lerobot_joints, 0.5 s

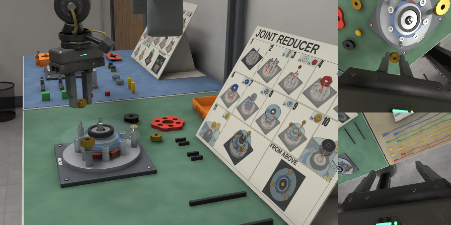R joints 143 32 -131 90 -84 42 134, 517 -351 370, 0 0 -100, 0 -100 0, 110. L joints 112 33 -119 128 -66 4 128, 423 232 112, 0 0 -100, -80 -60 0, 26. Torso joints 745. Base. Camera 480 -656 398, 15 93 -34, 99 -16 1
{"right_j1.pos": 142.9, "right_j2.pos": 32.4, "right_j3.pos": -131.4, "right_j4.pos": 90.1, "right_j5.pos": -83.9, "right_j6.pos": 42.4, "right_j7.pos": 133.7, "right_grip.pos": 100, "left_j1.pos": 111.9, "left_j2.pos": 33.3, "left_j3.pos": -119.3, "left_j4.pos": 128.2, "left_j5.pos": -65.7, "left_j6.pos": 4.2, "left_j7.pos": 128.1, "left_grip.pos": 24, "t1.pos": 745.4, "forward.pos": 0.0, "left.pos": 0.0, "turn_left.pos": 0.0}

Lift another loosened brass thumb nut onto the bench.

{"right_j1.pos": 142.9, "right_j2.pos": 32.4, "right_j3.pos": -131.4, "right_j4.pos": 90.1, "right_j5.pos": -83.9, "right_j6.pos": 42.3, "right_j7.pos": 133.7, "right_grip.pos": 100, "left_j1.pos": 115.3, "left_j2.pos": 46.4, "left_j3.pos": -125.1, "left_j4.pos": 124.9, "left_j5.pos": -67.3, "left_j6.pos": 5.1, "left_j7.pos": 73.9, "left_grip.pos": 0, "t1.pos": 745.8, "forward.pos": 0.0, "left.pos": 0.0, "turn_left.pos": 0.0}
